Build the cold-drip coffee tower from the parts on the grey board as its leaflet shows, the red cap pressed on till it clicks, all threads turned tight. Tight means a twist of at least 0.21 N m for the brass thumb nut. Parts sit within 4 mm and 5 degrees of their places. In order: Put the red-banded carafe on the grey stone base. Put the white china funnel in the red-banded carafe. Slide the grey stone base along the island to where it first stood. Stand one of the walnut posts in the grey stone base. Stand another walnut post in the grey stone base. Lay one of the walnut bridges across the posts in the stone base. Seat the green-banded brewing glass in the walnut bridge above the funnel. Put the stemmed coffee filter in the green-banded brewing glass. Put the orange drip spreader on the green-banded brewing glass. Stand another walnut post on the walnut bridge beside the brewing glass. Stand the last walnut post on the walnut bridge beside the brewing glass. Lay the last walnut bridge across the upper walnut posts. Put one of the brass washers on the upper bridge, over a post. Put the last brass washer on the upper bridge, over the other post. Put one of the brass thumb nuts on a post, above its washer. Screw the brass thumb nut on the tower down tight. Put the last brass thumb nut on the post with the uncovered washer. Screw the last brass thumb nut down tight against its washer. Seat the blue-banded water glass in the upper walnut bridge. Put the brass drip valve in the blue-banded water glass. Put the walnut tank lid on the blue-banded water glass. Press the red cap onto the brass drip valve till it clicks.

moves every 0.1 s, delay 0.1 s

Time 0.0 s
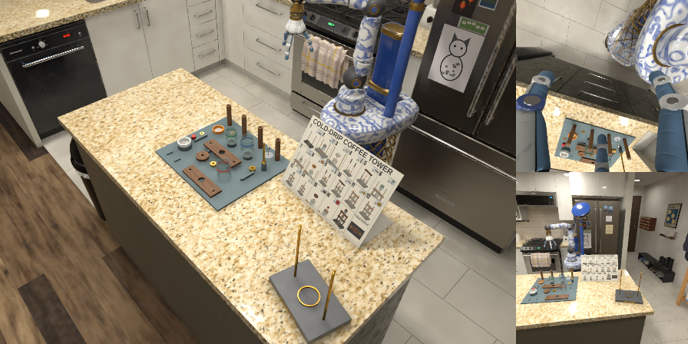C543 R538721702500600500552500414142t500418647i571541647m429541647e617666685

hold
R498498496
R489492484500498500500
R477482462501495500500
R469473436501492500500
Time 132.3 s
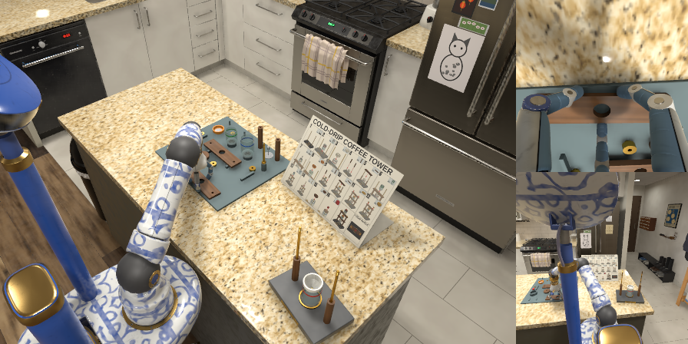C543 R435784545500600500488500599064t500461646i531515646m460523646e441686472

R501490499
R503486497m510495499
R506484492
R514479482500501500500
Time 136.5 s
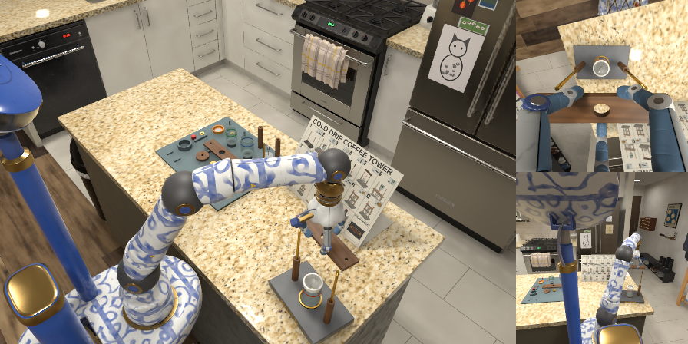C543 R532710415500600500500500600064t500461646i531515646m459523647e453657405

R490513493501500499500
R496510497
R498503499
hold
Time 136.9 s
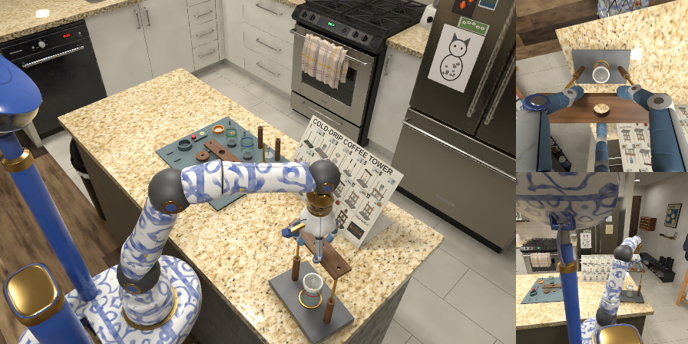C543 R529715413502600501500499600064t500461646i531515646m459523647e447654404

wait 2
R500502500
R500504500501500500500
R500505500
R500505500
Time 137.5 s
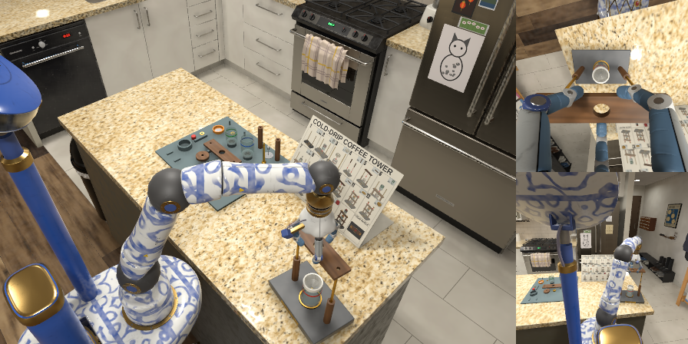C543 R529715413502600501500499600064t500461646i531515646m459523647e447654404

R500505500
R500504500
R500504499
R500505499
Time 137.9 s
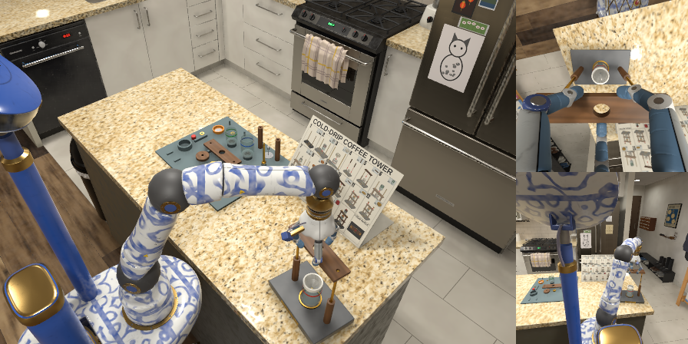C543 R529718413502600502500498600064t500461646i531515646m459523647e447654404

R500505500
R500504500
R500502500
R500501500
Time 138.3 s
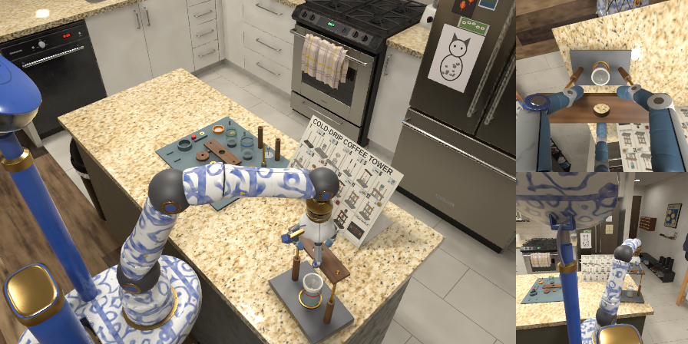C543 R529720413502600502500498600064t500461646i531515646m459523647e447654404

hold
hold
R499509500m510495499
R499519500t500502500i495500499
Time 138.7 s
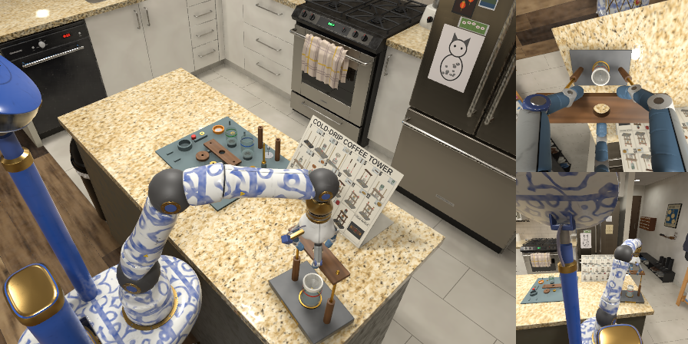C543 R529721413502600502500498600064t500461646i531515646m459523647e447654404

R499526500m509496499
R500529500
R500531500
R499531500
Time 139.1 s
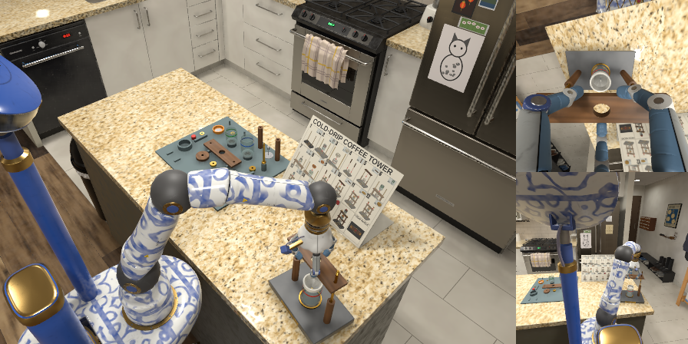C543 R529732413502600502500498600064t500461646i531515646m459523647e448655404

R499531500
R499530500t500501500
R499527500
R499522500
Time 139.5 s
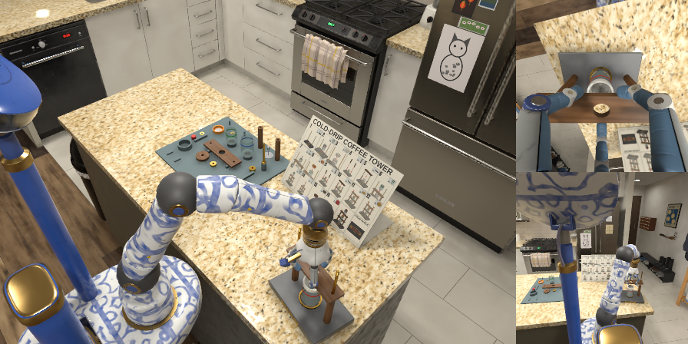C543 R529745413502600502500498600064t500461646i531515646m459523647e451656404

R500517500i496500499
R500512500
R499506500
R499502500
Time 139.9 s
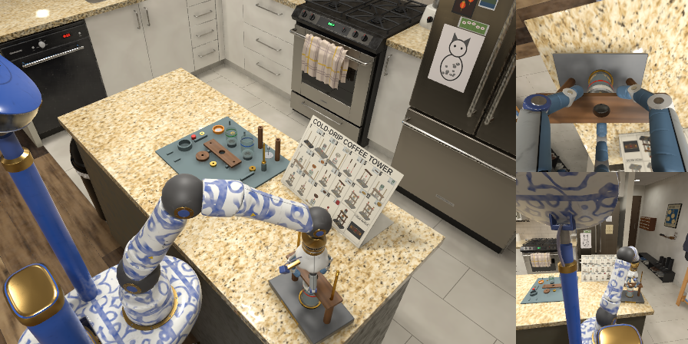C543 R529752413502600502500498600064t500461646i531515645m459523647e453657404

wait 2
Rt500501500i498502500m508497499
R500500500500499500500t500496500i504505501m504499499
Rt500491500i510509501m499501499
Rt500489500i512510501m498502500
Ri511508500m498502500
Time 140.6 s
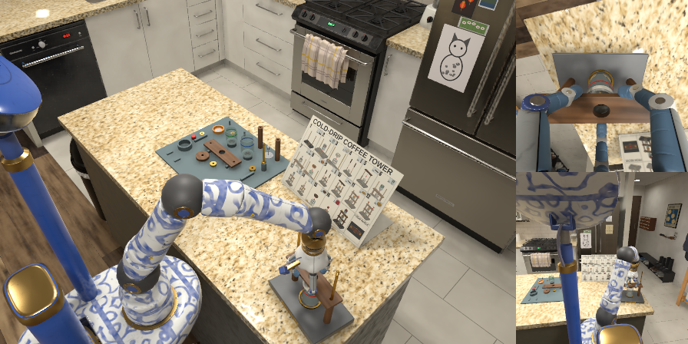C543 R529752413502600502499498600067t500459646i532516646m459523647e453657404

Ri506504500m498502500
R500498500t500504500i496498500m503499500
R500489500i496498500m504498500
R500476500t500505500i496497500
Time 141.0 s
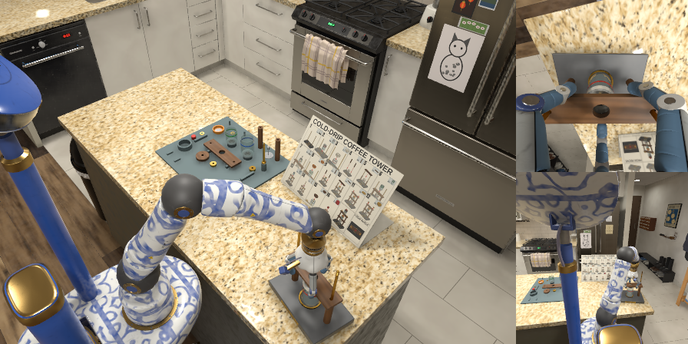C543 R529752413502600502499498600083t500450646i543525646m457525646e453657404

R501461501t500505500i496497500m504497500
R502450502501499500500t500504500i496498500m504497500
R503439506501496500500i495498500m505497500
R504435510501495500500i498499500m502499500
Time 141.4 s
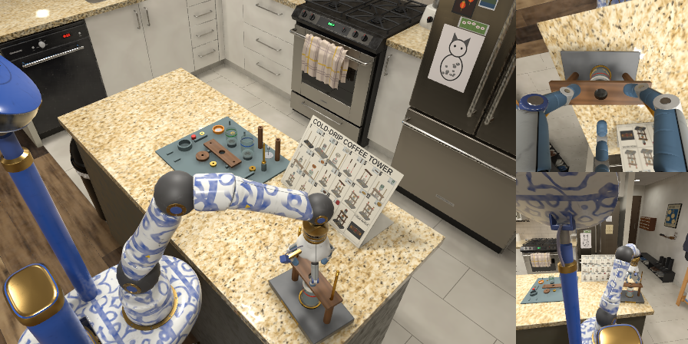C543 R529740413502600502499498600072t500456646i538522646m461522647e449655404

R505440518501494499500t500503500i496498500m504498500
R506451525501494499500t500501500i501500500m500501500
R504469533501494499500i501500500m500501500
R503486539501494499500m499501500
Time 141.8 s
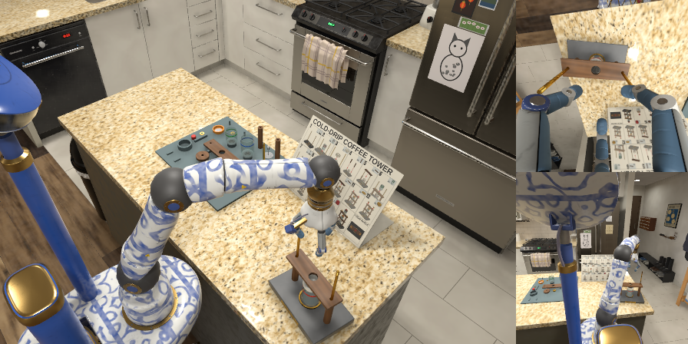C543 R530715419504600504492496600065t500459646i535520647m465520647e448655406

R501506547501493499500
R498522553501492498500
R496536556502491498500
R495545553502492498500
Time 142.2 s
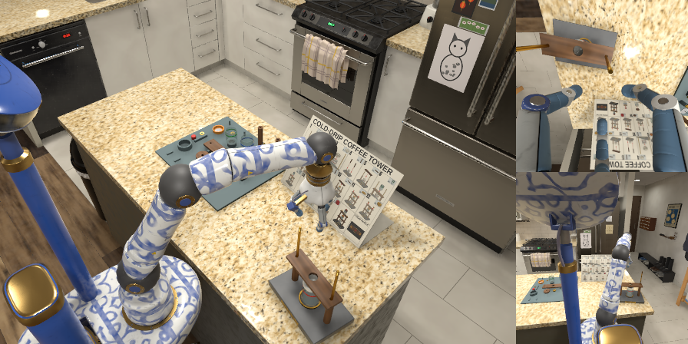C543 R531713439505600505481496598066t500459646i536520646m464521647e451656411

R497552548502493498500
R497555544501494498500
R498554538501495498500
R500550531501496498500e518513510
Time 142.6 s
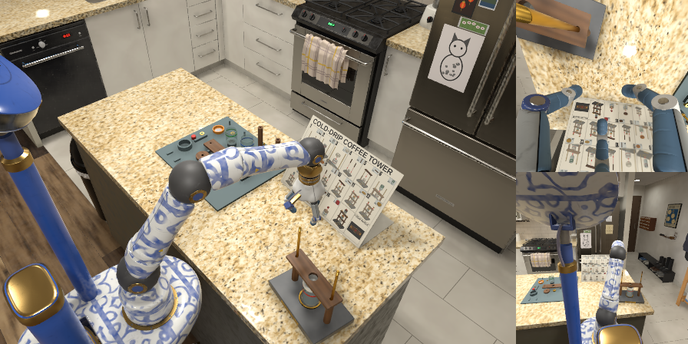C543 R531731458506600507471495596066t500459646i536520646m464521647e456659417

R502539522
R502527514
R501514507
hold
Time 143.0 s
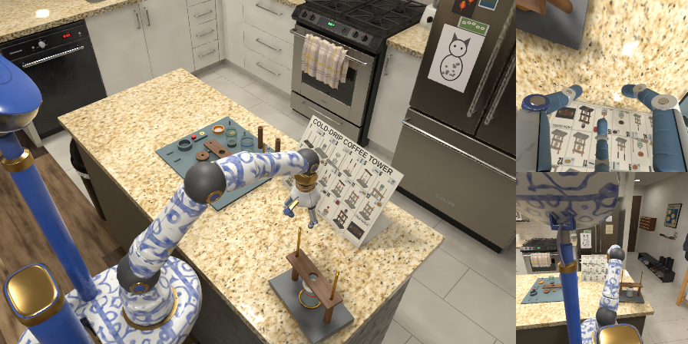C543 R531751470507599508467495594066t500459646i536520646m464521647e463664421

R500500499
hold
hold
B500503500
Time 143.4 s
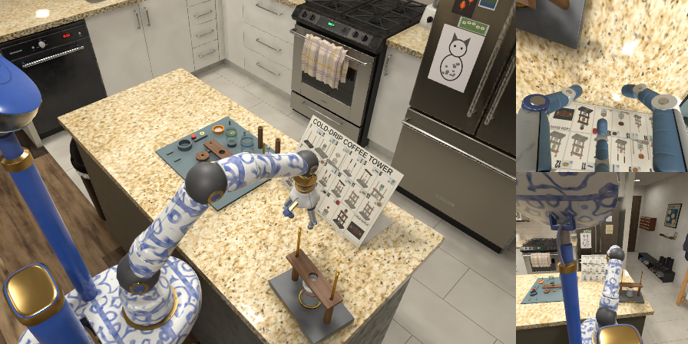C543 R531752471508599508467495594066t500459646i536520646m464521647e463665421

B500509500
B500516500
B500523501
B500530501
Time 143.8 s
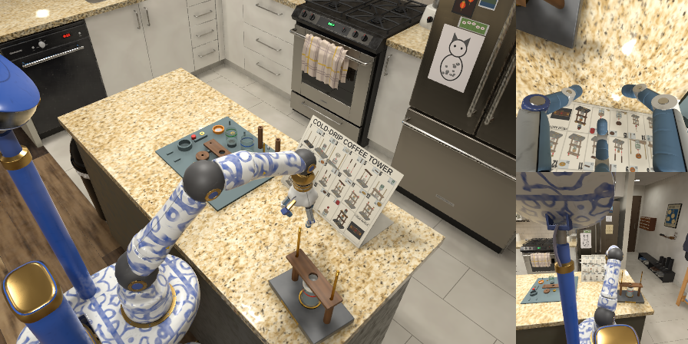C543 R529752473508599508467495594066t500459646i536520646m464521647e461665424

B500535500
B500540500
B500545501
B500550501
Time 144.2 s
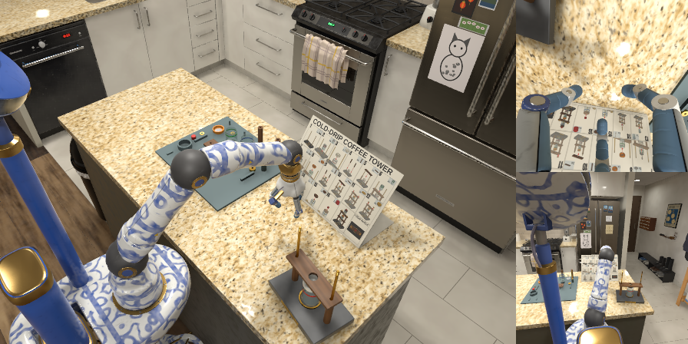C543 R520752484508599508467495594066t500459646i536520646m464521647e451665435

B500554501
B500556501
B500557501
B500559501
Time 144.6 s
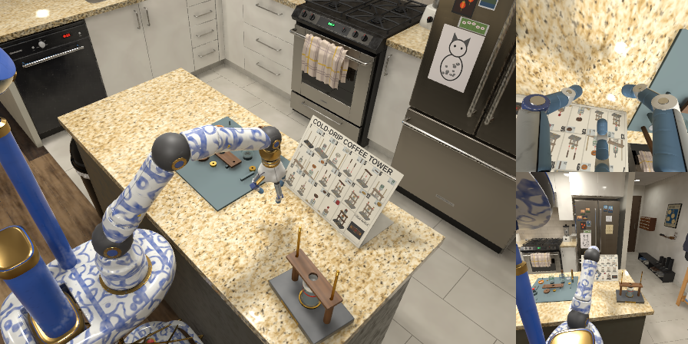C543 R507752499508599508466495594066t500459646i536520646m464521647e437665452

B500559501
B500558501
B500557501
B500555501
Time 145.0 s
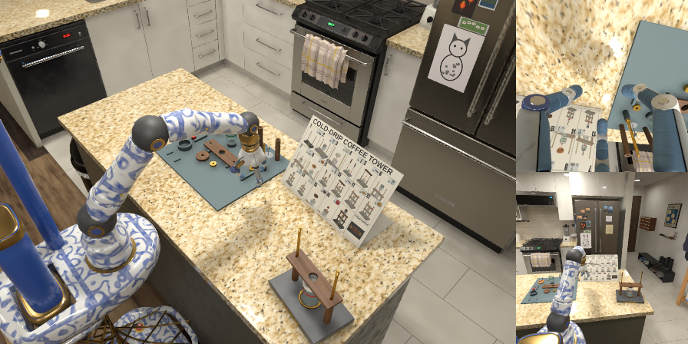C543 R489752520508599508466495594066t500459646i536520646m464521647e421665470

B500551501
B500547501
B500543500
B500538500
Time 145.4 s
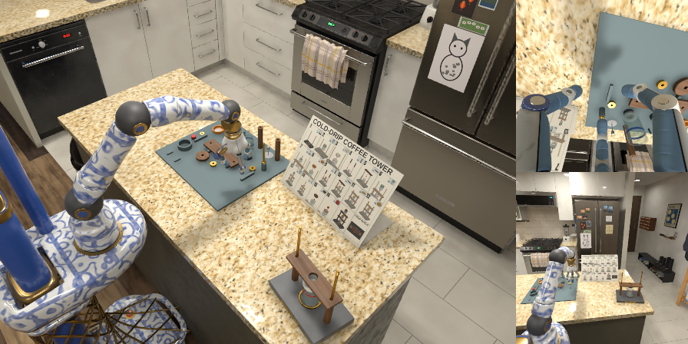C543 R476752535508599508466495594066t500459646i536520646m464521647e406665487

B500532501
B500526501
B500519500
B500512500
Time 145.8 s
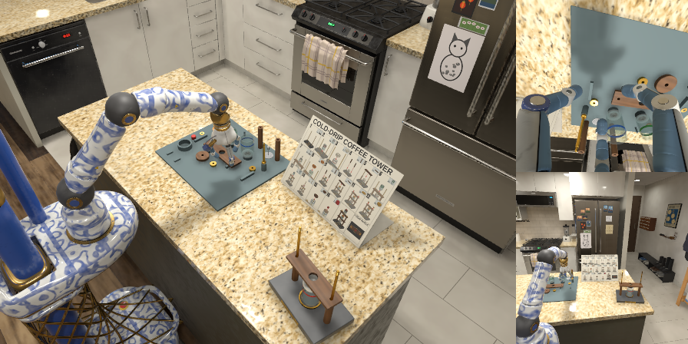C543 R465752548508599508466495594066t500459646i536520646m464521647e397665497

B500506500
hold
hold
hold
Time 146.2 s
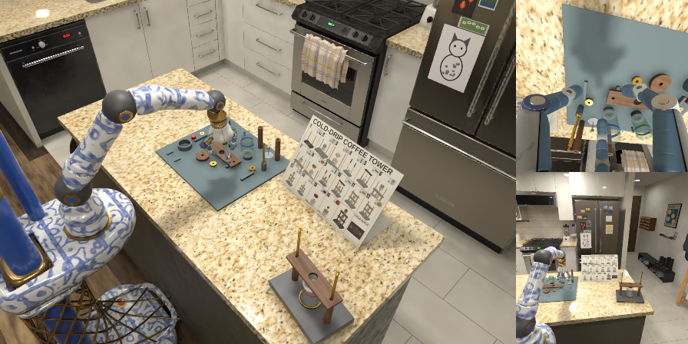C543 R463752550508599508466495594066t500459646i536520646m464521647e395665500

R500500510
R501500522500499499500
R502500537501497499500
R502500548501495498500
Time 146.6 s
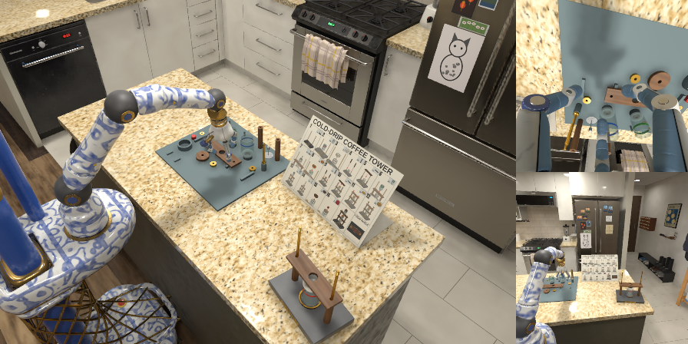C543 R463752554508599508465495594066t500459646i536520646m464521647e396666502

R502499557501494497500
R502499562502493496500
R502500564503492496500
R503502564503492496500
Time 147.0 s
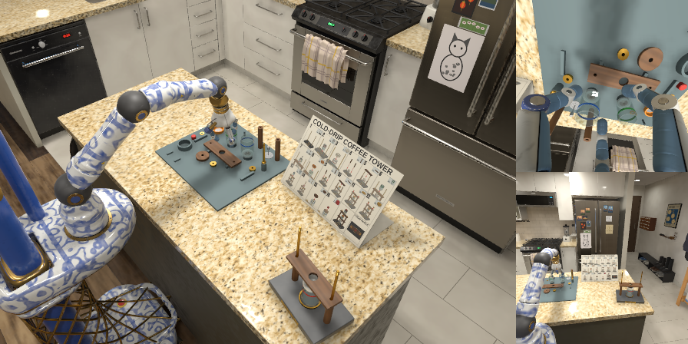C543 R464751577510599510457495590066t500459646i536520646m464521647e401675514

R504506559502494496500
R504509549501495497500
R504511534501497498500
R503512520502498498500
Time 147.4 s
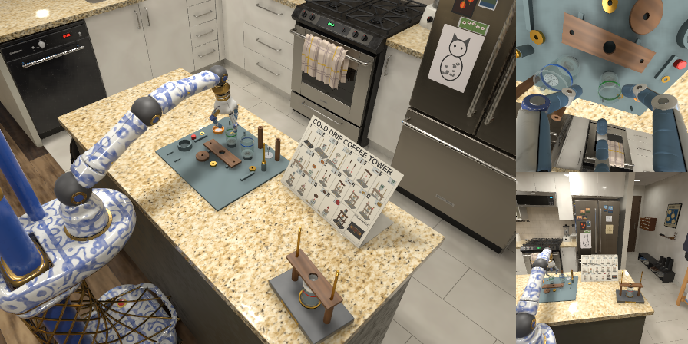C543 R466753601513598513449495586066t500459646i536520646m464521647e404692531

R502508509
hold
hold
hold
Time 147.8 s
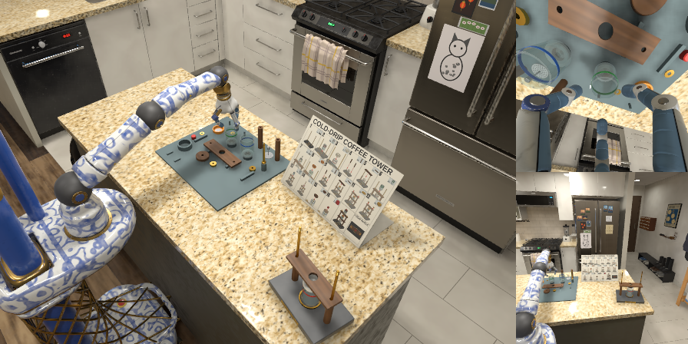C543 R466757606514598515447495585066t500459646i536520646m464521647e404698536

hold
hold
hold
R498505499500506501500
R497511498501511502500
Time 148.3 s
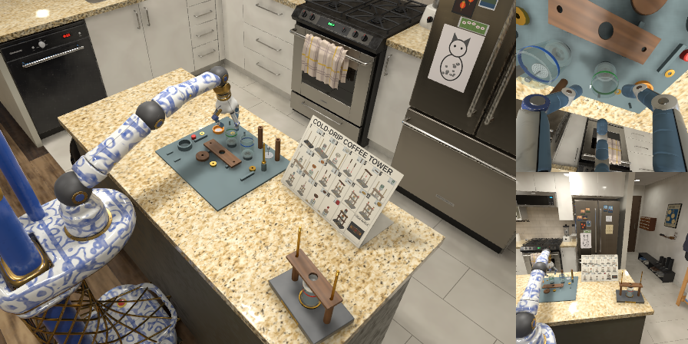C543 R467757606515598515448495585066t500459646i536520646m464521647e404698536

R497516498501510501500
R498517499501505501500
R499516500
R500514500t500502500i498499500m502498500
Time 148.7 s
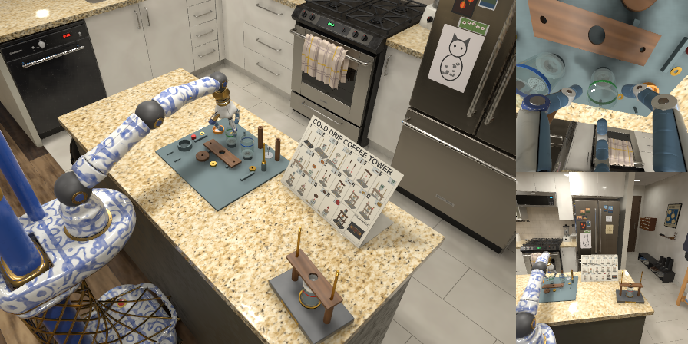C543 R466764606514598514458493591066t500459646i536520646m464521647e404696535

R500509499t500504500i496498500m504497500
R500504499t500505500
Rt500504500i496498500m504498500
Rt500505500i496498500m504498500
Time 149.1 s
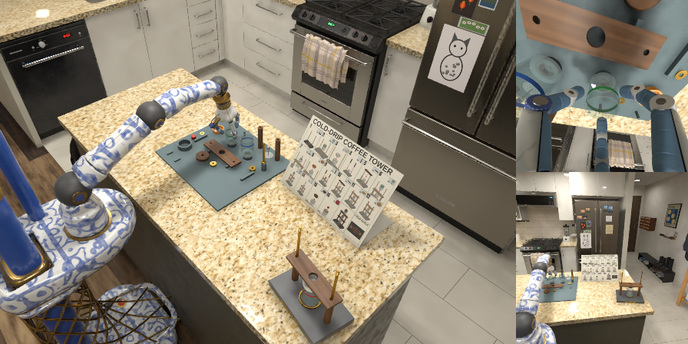C543 R466767606514598515458493590059t500463646i533519647m468519647e405697535

Rt500504500i496498500m504498500
Rt500504500i496498500m504498500
Rt500504500i496498500m501499500
Rt500504500i499500500m499500500
Rt500501500i498499500m502499500
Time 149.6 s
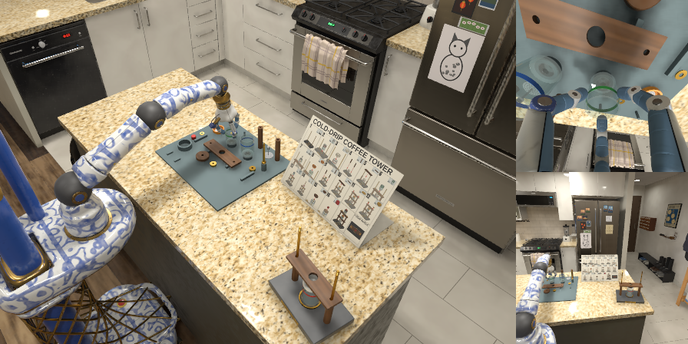C543 R466767606514598515458493590050t500468646i529517647m471517647e405697535

Rt500504499i493496498m508496498
Rt500508497i488492495m514492495
Rt500510496i485491494m516491494
hold
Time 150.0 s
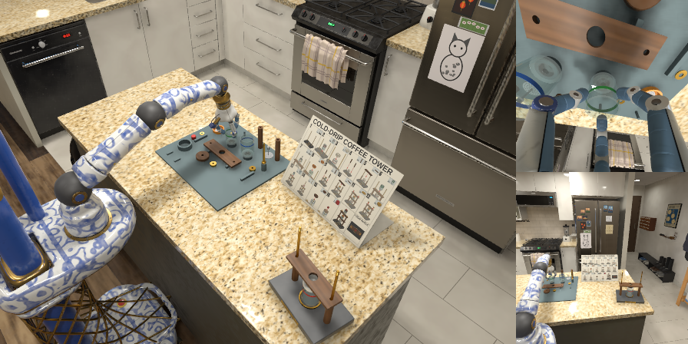C543 R466767606514598515458493590047t500469646i528516646m472516646e405697535

Rt500510497i486493495m514493495
hold
hold
R500491500
R500483500
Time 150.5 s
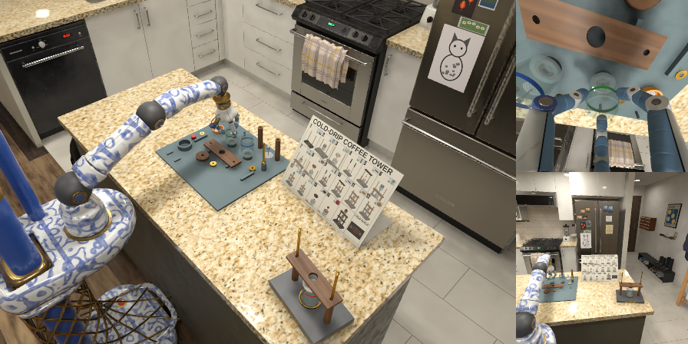C543 R466767606514598514458493590047t500470646i528516646m472516646e405697535

R499480500
R500482500
R500488500
hold
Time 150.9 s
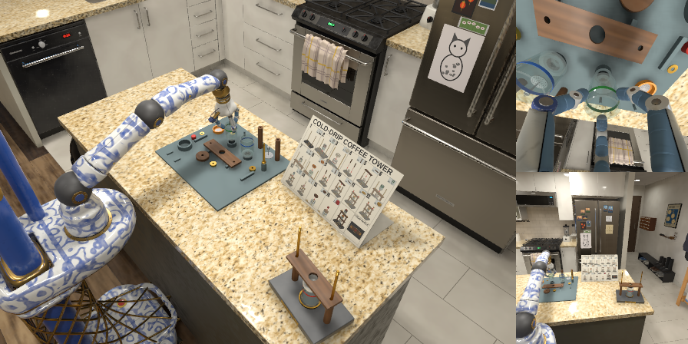C543 R466759606514598515458493590047t500470646i528516646m472516646e404696535

hold
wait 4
R490495502500499500500
R478489504499497500500
R463483506499494500500
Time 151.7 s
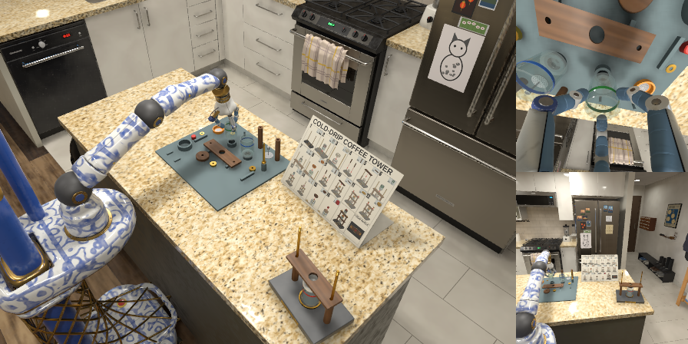C543 R464759606514598515458493590047t500470646i528516646m472516646e403695534

R452480509499491500500
R443477510499488500500
R438475511498487500500
R436475511498485501500
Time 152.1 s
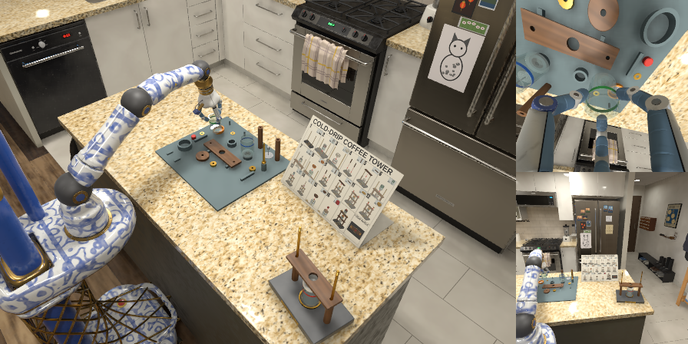C543 R446751610513598515447494585047t500470646i528516646m472516646e394681532

R437476511498484501500
R437476510498483501500
R437475510498483501500
R437475511499482501500
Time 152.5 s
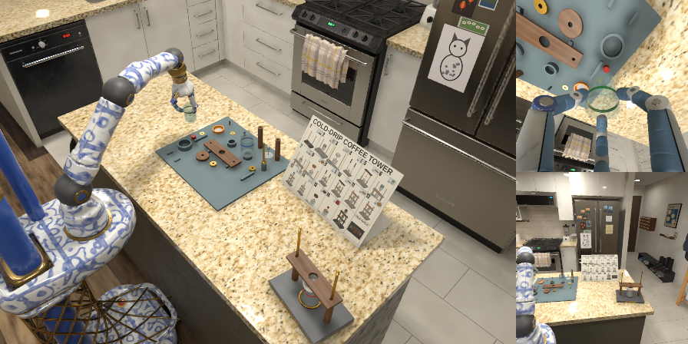C543 R419741615510598515429496571047t500470646i528516646m472516646e384671530

R437475511499482501500
R438475511499482501500
R438475511499482501500
R437475511499483501500
